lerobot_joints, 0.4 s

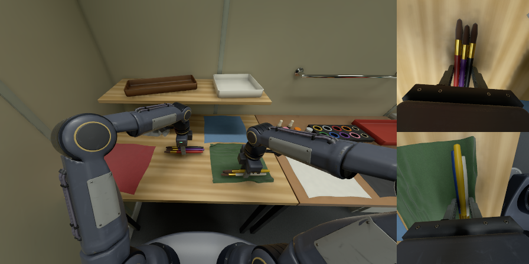R joints -6 9 5 114 -23 63 -68, 369 -203 31, 0 0 -100, -100 -1 0, 28. L joints -16 37 10 82 -26 72 -55, 503 73 29, 0 1 -100, 100 0 0, 43. Torso joints 309. Base. Head 0 42. Camera 56 0 549, 74 0 -67, 0 -100 0
{"right_j1.pos": -6.0, "right_j2.pos": 8.6, "right_j3.pos": 5.0, "right_j4.pos": 114.2, "right_j5.pos": -22.7, "right_j6.pos": 63.1, "right_j7.pos": -68.3, "right_grip.pos": 26, "left_j1.pos": -16.1, "left_j2.pos": 37.4, "left_j3.pos": 9.6, "left_j4.pos": 82.0, "left_j5.pos": -25.7, "left_j6.pos": 71.6, "left_j7.pos": -55.4, "left_grip.pos": 39, "t1.pos": 309.0, "forward.pos": 0.0, "left.pos": 0.0, "turn_left.pos": 0.0, "pan.pos": -0.1, "tilt.pos": 42.1}

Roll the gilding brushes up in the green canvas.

{"right_j1.pos": -4.2, "right_j2.pos": 6.1, "right_j3.pos": 3.8, "right_j4.pos": 114.2, "right_j5.pos": -22.5, "right_j6.pos": 64.6, "right_j7.pos": -71.7, "right_grip.pos": 24, "left_j1.pos": -17.9, "left_j2.pos": 35.2, "left_j3.pos": 10.1, "left_j4.pos": 86.4, "left_j5.pos": -25.4, "left_j6.pos": 70.4, "left_j7.pos": -52.4, "left_grip.pos": 36, "t1.pos": 309.0, "forward.pos": 0.0, "left.pos": 0.0, "turn_left.pos": 0.0, "pan.pos": -0.1, "tilt.pos": 42.2}
